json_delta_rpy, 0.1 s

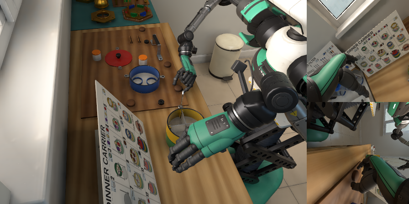R 385 -167 24, 57 34 -75, -50 87 1, 29, tips 15 16 124, 15 78 125, 6 44 75, -10 40 66, -21 39 60. L 505 334 316, 0 0 -100, -100 0 0, 96, tips 15 12 123, 21 -106 124, 4 -106 125, -13 -107 122, -28 -104 102. Base. Camera 669 597 802, -14 -66 -74, -98 18 2

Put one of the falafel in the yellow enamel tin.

{"right": {"grip": 0.23}}
